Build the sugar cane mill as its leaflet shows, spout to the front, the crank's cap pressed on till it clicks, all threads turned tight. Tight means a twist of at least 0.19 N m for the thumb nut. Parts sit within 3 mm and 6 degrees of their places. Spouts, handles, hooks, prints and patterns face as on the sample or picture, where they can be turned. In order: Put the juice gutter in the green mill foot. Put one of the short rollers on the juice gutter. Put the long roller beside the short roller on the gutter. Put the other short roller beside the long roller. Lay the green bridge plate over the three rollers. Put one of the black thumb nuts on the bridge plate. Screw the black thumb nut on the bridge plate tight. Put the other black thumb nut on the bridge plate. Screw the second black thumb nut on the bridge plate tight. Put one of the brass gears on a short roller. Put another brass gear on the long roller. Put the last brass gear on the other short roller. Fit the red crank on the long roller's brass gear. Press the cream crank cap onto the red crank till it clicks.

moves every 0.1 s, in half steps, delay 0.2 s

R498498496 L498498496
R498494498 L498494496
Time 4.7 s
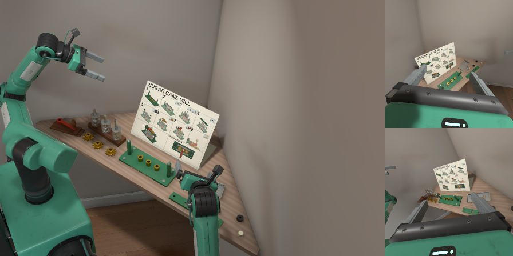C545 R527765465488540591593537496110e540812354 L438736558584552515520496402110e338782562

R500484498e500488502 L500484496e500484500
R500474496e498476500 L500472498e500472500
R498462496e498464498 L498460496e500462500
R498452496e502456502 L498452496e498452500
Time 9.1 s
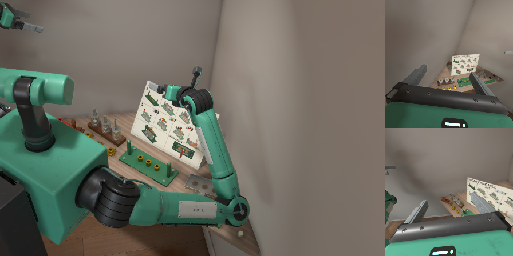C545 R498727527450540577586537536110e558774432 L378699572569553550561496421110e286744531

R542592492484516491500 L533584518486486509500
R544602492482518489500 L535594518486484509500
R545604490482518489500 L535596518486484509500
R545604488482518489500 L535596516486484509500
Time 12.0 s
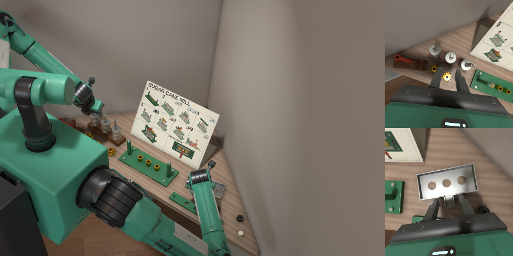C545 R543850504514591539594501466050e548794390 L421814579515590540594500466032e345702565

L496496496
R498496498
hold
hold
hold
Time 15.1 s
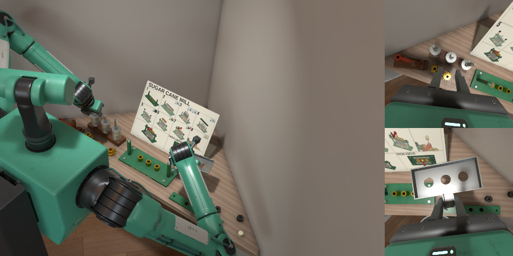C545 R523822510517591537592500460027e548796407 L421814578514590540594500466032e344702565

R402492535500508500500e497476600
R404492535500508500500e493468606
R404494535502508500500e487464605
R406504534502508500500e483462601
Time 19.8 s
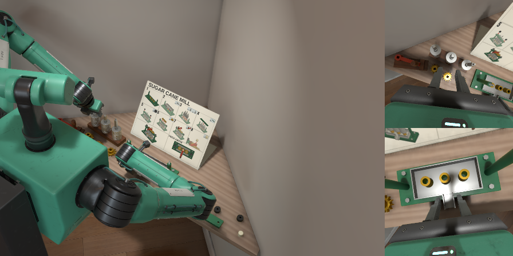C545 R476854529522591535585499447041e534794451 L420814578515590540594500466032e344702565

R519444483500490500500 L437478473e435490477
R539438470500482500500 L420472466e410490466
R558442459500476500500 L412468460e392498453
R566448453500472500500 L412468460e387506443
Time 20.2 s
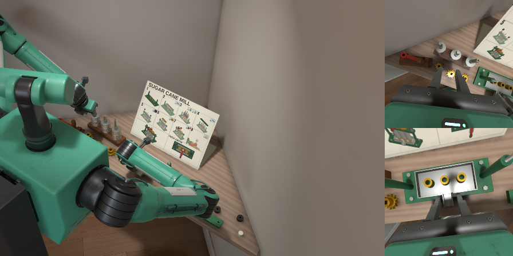C545 R478846528521591535586499450041e538791450 L412812575515590540594500466032e335701562

R570452449500470500500 L420472464e391516439
R572456449500468500500 L431476469e403524439
R572460449498468500500 L447482477e428524449
R572460449498468500500 L467488484
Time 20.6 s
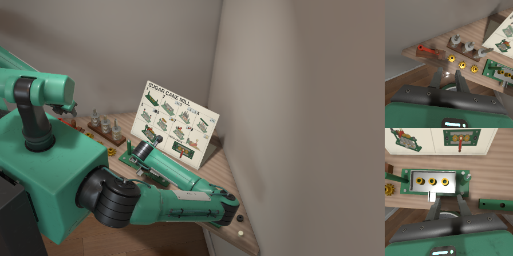C545 R491834518513591539595499468041e554779436 L394805567515590540594499466032e309702549

R575462447500466502500 L484494493
R575462447500466500500e535428400 L494496498
R575464445500468500500e525426403
R573466445498468500500
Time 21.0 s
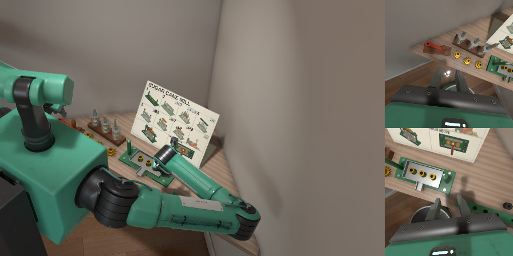C545 R508826507503591541600500494041e565764414 L386803564515590540594499466032e297707540

R573468445498466500500
R575472445500466500500
R568480451500470500500
R558490457500474500500
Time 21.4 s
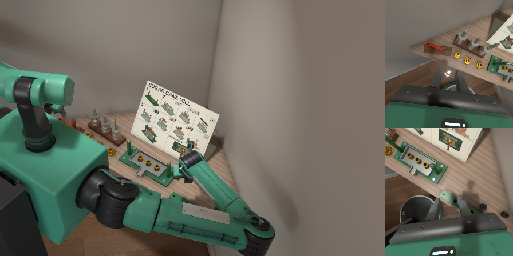C545 R524818495492592539598500519041e569750392 L386803563515590540594500466032e297707540

R539506470498480500500
R521516483498488500500
R508512492
hold
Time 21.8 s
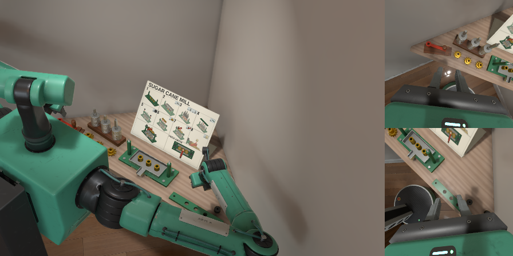C545 R537816486484591537593500537041e567743378 L386803563515590540594500466032e297707540

hold
hold
hold
R498498500
hold
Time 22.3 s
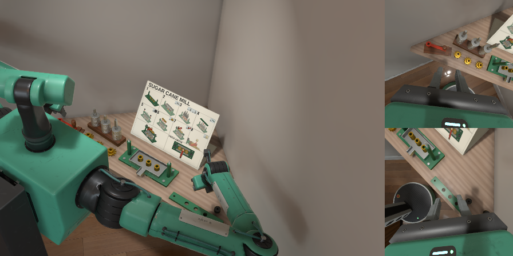C545 R538818485484592537592501539041e567744378 L386803563515590540594500466032e297707540

R498500500
hold
R498498498
hold
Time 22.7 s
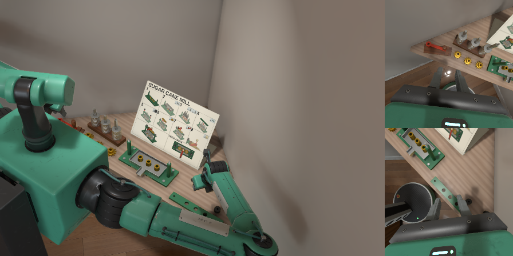C545 R538818486484592537592501539041e567744378 L386803564515590540594500466032e297707540

hold
L496498502
L492498508502498500500
L485496513504494500500
L479496517504492500500
L475496521504490498500e477528481
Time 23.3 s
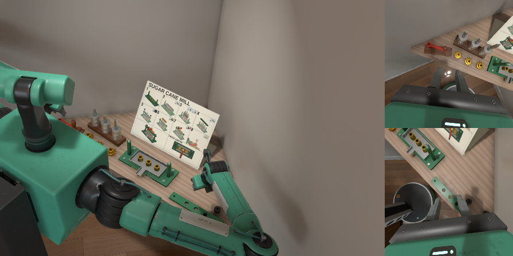C545 R538818486484592537592501539041e567744378 L385803564514590541594500467032e296708540

L473498525504488498500e471536479
L471498527504488500500e473540479
L471500529504486500500e473548479
L475504527504486498500e475556479
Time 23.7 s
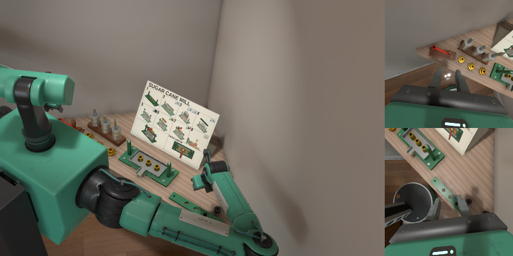C545 R538818486484592537592501539041e567744378 L380803569512589544597500474032e290713535

L477508525502488498500e477562479
L483512521502488498500e483572483
L491516520500488498500e491586488
L501520516498492498500e498594492
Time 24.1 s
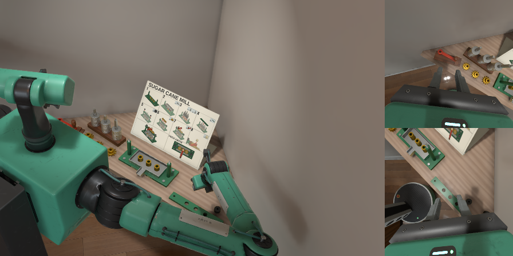C545 R538818486484592537592501539041e567744378 L375804576508588547599500483032e285725531

L513520515498494498500e506594498
L527520513496496498500e518590509
L540518510496500498500e529588515
L550516506496504498500e537584520
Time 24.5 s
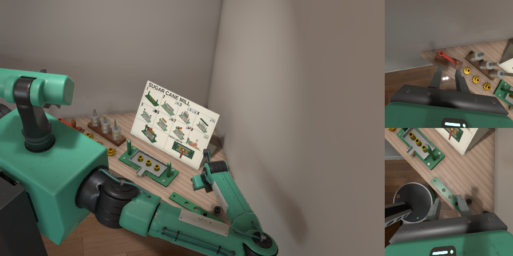C545 R538818486484592537592501539041e567744378 L376808580507588546599498490032e284743529

L558514507496506498500e547576526
L564510505496508498500e553566531
L568504503498510500500e558558535
L572498501500512500500e560550535
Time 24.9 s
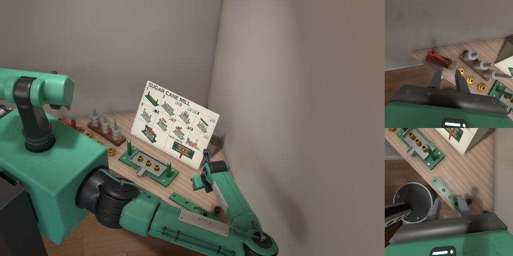C545 R538818486484592536592501539041e567744378 L387813582509590543599496488032e292761533

L572494499500512502500e564540537
L568490497500512502500e564530537
L564486497500512502500e560524535
L558486497502512502500e555518531
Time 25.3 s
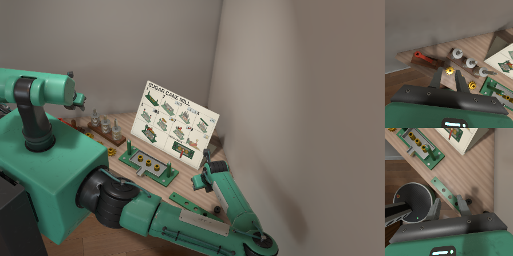C545 R538818486484592537592501539041e567744378 L403813583512591541598496480032e305771541

L550486496502510502500e549510526
L540486496502510502500e541506522
L530488495502508502500e533504518
L522490497502504502500e525504513
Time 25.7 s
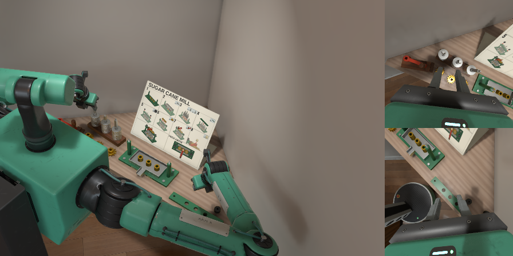C545 R538818486484592537592501539041e567744378 L416810583514591540596499471032e318775548

L510492498502502500500
L502498498
hold
L498498498
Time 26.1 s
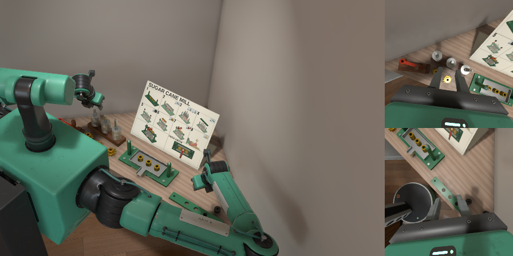C545 R538818486484592537592501539041e567743378 L422808582514590541594500467032e323776551

hold
L500498500
L502500506
L505504512
L513520521
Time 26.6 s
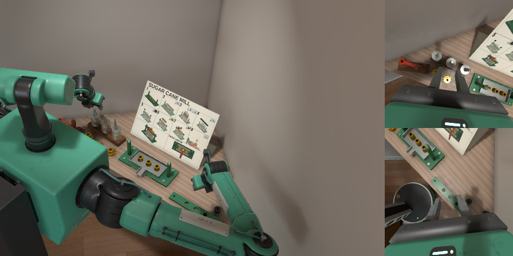C545 R538818486484592537592501539041e567744378 L422808582514590541594500467032e323776551

L517540529
L517548527
L513544521
L507534512
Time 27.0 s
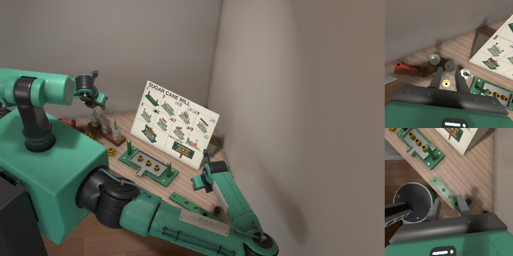C545 R538818486484592537592501539041e567744378 L425813587514590541594500467032e326778551

L504522506
L500510502
L500502500
hold
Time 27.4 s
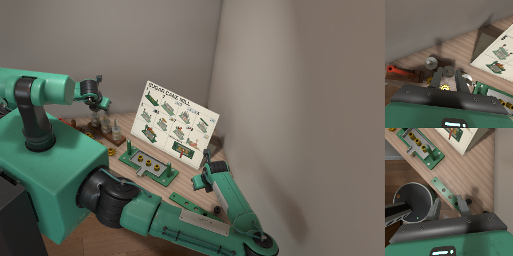C545 R538818486484592537592501539041e567744378 L427822591514590541594500467032e328781550

hold
L502510496500502500500
L504524492
L504532494
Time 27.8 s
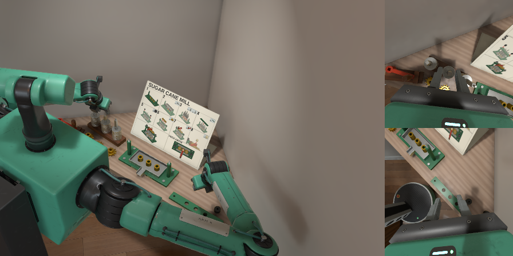C545 R538818486484592537592501539041e567744378 L428822591514590541594500467032e328781550

L502534496
L500528498
L498520498
L498510498
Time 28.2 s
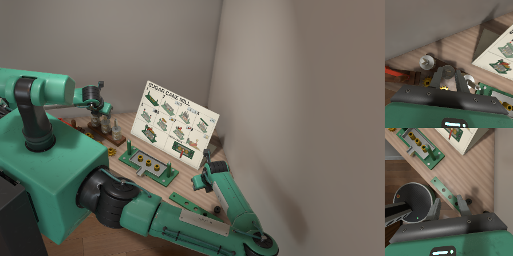C545 R538818486484592537592501539041e567744378 L429830590514590541594500466032e329784549

hold
hold
L498498500498500500467
hold
hold
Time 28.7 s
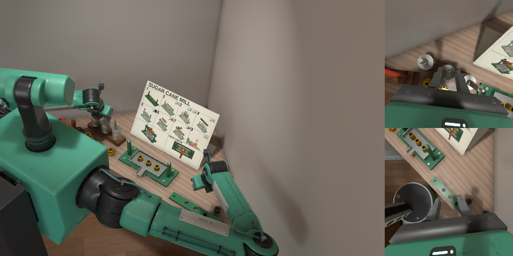C545 R538818486484592537592501539041e567744378 L429832590514590541594500466032e329785548

hold
hold
hold
L498482498
L496464496
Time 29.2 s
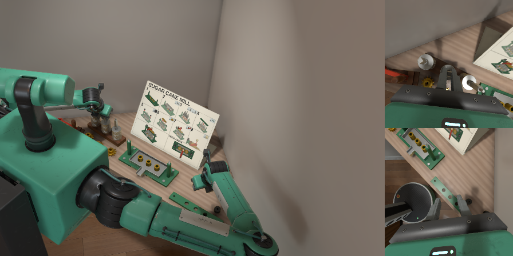C545 R538818486484592537592501539041e567744378 L429832590515591540594500466011e329785548

L491454488
L483454469
L474450449
L473448435
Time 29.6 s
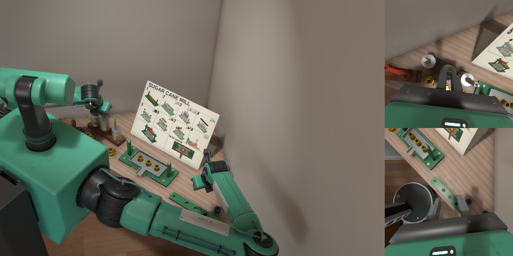C545 R538818486484592536592501539041e567744378 L427826588514591540594500466011e328783549

L500456422
L532468415
L556478417500498500500
L568484419e585522522
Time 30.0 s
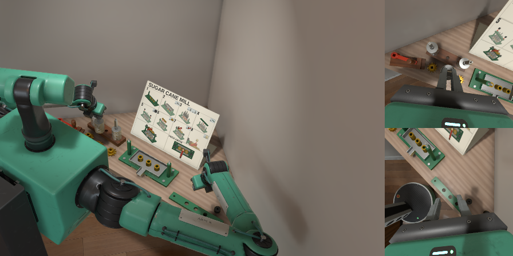C545 R538818486484592537592500539041e567743378 L425816573514591540594500466011e324781548

L574490423e590496536
L574492427500498498500e596478541
L575492430e602470541
L575494430e608462537
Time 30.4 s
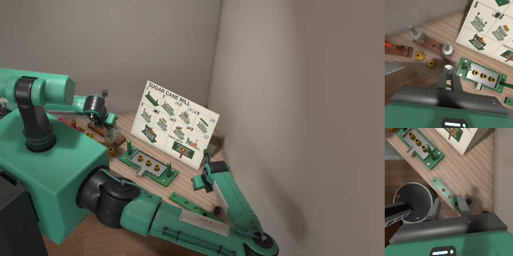C545 R538818486484592536592501539041e567744378 L440814556513591540595501467011e342785553

L577496432500498500500e613458531
L579496434e617452524
L579496436e617446516
L579498440498498500500e618440508
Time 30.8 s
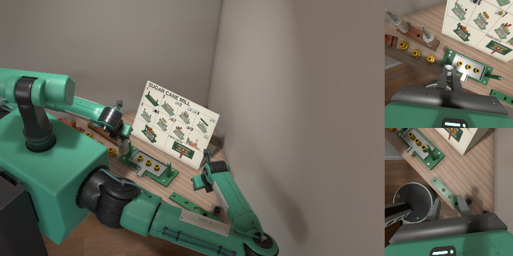C545 R538818486484592537592501539041e567744378 L458814541513590541595501469011e366777561

L583500446e614454493
L584504454e605466483
L577510476500500498500e583470482
L568512505e557482483
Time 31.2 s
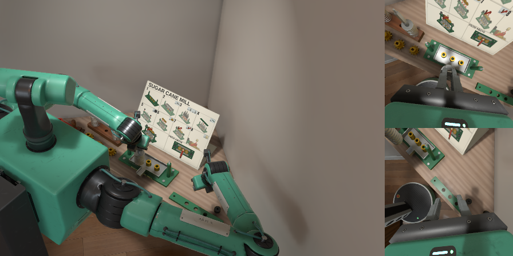C545 R538818486484592536592501539041e567744378 L477815529512591540595501470011e392766562

L551516530e529496489
L532518544e510502494
L518516537e502502498
L509512522
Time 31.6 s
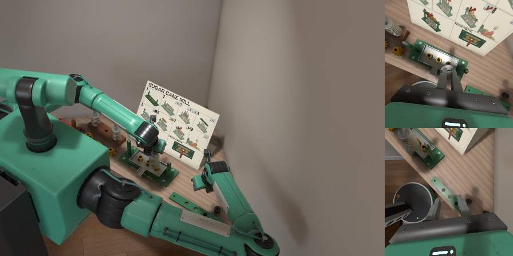C545 R538818486484592537592501539041e567744378 L491820531512591540596500470011e405762559

hold
L496496502
hold
hold
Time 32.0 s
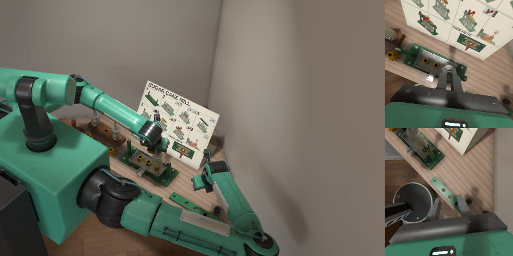C545 R538818486484592537592501539041e567744378 L494822535512591540595500470011e405763558

hold
hold
L496496498502498500500
L496500500
L496504502
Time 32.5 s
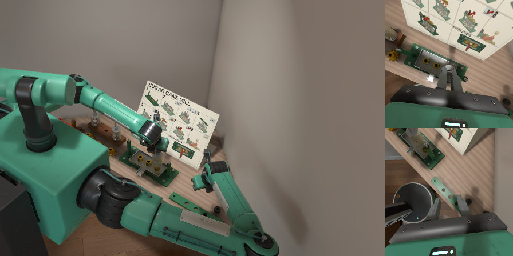C545 R538818486484592537592501539041e567744378 L493822536512591540595500470011e405763559

L496504502
L496504500
L496504498
L496504498
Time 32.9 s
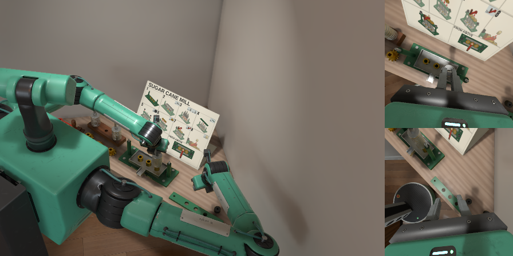C545 R538818486484592537592501539041e567744378 L493824536512590541596501471011e405764558

L498504498
L498506498
L496506498
L496504498
